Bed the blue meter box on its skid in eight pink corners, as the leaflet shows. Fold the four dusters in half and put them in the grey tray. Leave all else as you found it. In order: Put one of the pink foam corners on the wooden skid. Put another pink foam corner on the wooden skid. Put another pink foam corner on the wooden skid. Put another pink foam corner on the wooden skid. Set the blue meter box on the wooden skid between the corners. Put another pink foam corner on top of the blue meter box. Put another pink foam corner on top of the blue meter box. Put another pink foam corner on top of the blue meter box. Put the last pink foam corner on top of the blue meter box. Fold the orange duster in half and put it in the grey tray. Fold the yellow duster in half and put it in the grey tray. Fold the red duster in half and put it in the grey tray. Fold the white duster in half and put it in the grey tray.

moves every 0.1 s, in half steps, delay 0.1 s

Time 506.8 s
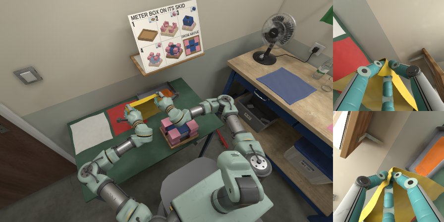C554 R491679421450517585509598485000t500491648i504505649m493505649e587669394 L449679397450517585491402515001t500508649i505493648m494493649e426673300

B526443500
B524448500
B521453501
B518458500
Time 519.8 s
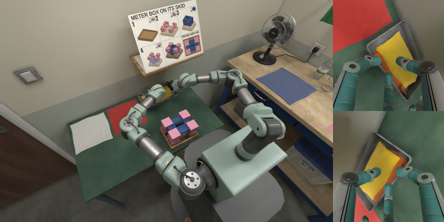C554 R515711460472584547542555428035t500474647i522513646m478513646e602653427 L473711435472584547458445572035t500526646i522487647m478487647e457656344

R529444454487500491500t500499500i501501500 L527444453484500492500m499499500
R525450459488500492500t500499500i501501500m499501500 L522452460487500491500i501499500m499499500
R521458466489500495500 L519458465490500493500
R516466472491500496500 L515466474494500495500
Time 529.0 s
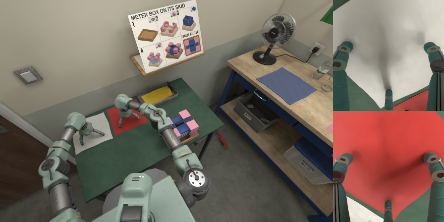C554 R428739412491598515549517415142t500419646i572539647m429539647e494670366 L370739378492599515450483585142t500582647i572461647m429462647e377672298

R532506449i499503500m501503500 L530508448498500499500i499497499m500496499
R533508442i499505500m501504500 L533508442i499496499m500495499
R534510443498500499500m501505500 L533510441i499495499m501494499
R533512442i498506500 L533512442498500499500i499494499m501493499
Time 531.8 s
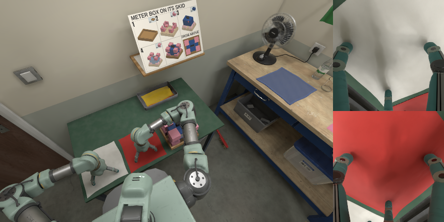C554 R465740348495600508552509415142t500418646i570542646m429541646e528665374 L407740315495600508449491585142t500582647i571459647m429458646e355668270

R531508451498500499500i498505500 L530510448i497495500
R524508460m502504500 L526510457498500499500
R519506471 L518508467
R512506479i498505500 L511508477
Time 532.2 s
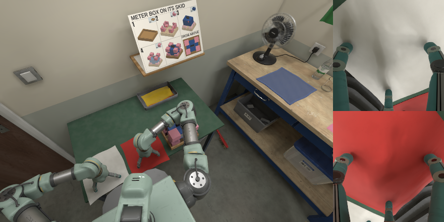C554 R469740341496600507553508415142t500418646i570542646m429542646e528665374 L412740308496600508448491585142t500582647i571459647m429459647e355668269

Rm502503500 L508508484m504496499
R507506490i498504500
Li498494499
Rm502503500
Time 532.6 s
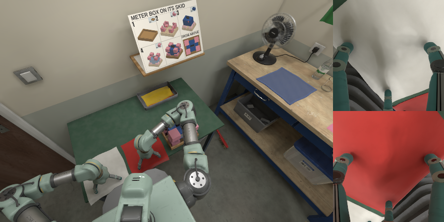C554 R469740340496600507553508415142t500418646i570542646m429542646e528665374 L412740307496600507448492585142t500582647i570459647m429457646e355668270

Ri499504500 Lm503498500
Rm502502500
R506506492i499503500 L505506489500500500500i499495500
R507506490 L508506488500502500500m503499501
R508506488500502500500m502502501 L510506485500504500500
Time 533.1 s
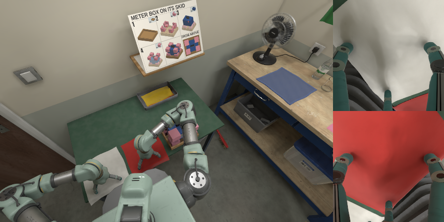C554 R469740340496600507553508415142t500418646i571541647m429542646e528665374 L412740307495600507448492585142t500582647i570459647m430457646e355668270

R511506487i499504500m502502501 L511506483500504500500m502499502
R511506487 L511506483500504500500i499495499m502498501
R510500489500502500500 L509500487500504500500
R507494490 L508494488m502494500
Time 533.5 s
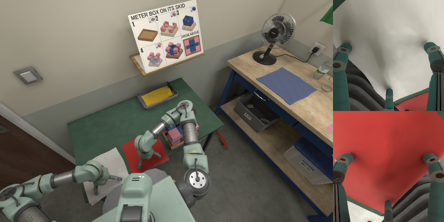C554 R470740339496600506552507415142t500418646i571541647m429540647e528664374 L414740305496600507450492586142t500582647i570456646m430462648e355669269

R505482494 L504482491i500499500m501493500
R501468498t500506501i496497500m504498500 L503468499t500495500i496505501m504501500
R494454504504500502500t500513501i491491500m509492500 L505454512504500502500t500488500i491510501m509508500
R488446507505502504500t500512500 L511448523505498503500i491509500m508508499
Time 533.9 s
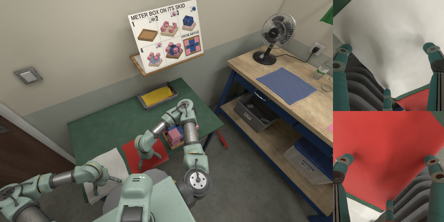C554 R470736339496600507551508415136t500425647i565540648m435539648e528660374 L414736305496600507451492587136t500576647i566459647m436460648e355665270

R484444510506502505500t500509499i493493499m507494499 L515446529507498504500t500491499i492507499m506506498
R484446510507502504500t500505499i492494499m508495499 L515448529507498504500t500494499i492506499m507505499
R486456506505500503500t500504500i491494499m509495499 L510454525t500495500i491506500m509506500
R489466504504500502500t500505500i490494500m509494500 L507466517504498502500t500495500i490506500m510506500
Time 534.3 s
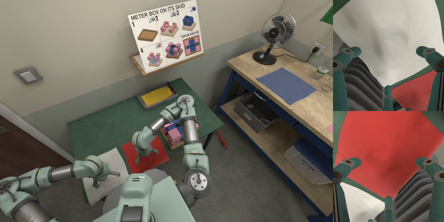C554 R467727341494599511550512414111t500435646i555531646m446532647e526652374 L416727310494599511450487586112t500566646i554468646m445468647e357657275

R495480502t500506500i489494500m510494500 L505480509t500493500i489506500m510506500
R497490501502500501500t500508500i489494500m511494500 Lt500492500i490506500m510506500
Rt500508500i491495500m510494500 Lt500492500i491505500m509506500
R501498498t500508500i496497500m504497500 Lt500492500i496503500m504503500
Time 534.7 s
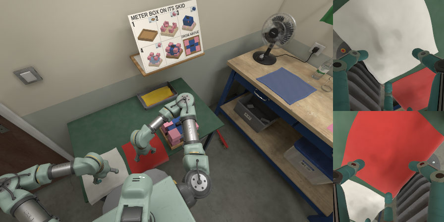C554 R466724341493599512550514415087t500443646i542524646m457525647e526650374 L417724312494599512449487585088t500557647i543475647m457475647e358654276

Rt500508500i497498500m503498500 Lt500492500i497502500m504502500
Rt500508500 Lt500492500m502501500
Rt500500501i495497499m505497499 Lt500501500i495503500m505503500
R501500498t500503500i491495499m509495499 Lt500497500i491505499m509505499
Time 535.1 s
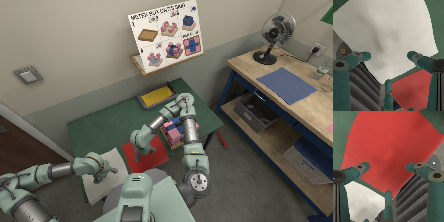C554 R466724341493599512550514415076t500452647i539522646m461522646e526650374 L417724312494599512449486585077t500549647i539477647m461477647e358654276

R500500500t500502500i499499500m501499500 L500500500t500498500i499501500m502501500
Rt500507499i497498500m504498500 Lt500492499i496502499m504502499
Rt500502500i505503501m495503501 Lt500498500i505497500m495497500
hold
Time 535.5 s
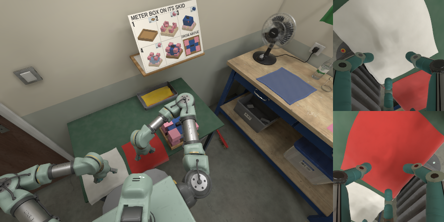C554 R466725341493599512550514415068t500456646i536520646m465520646e526650374 L417725312494599512449487585068t500544646i535480646m465480646e358655276

hold
hold
B497498500
B489494500
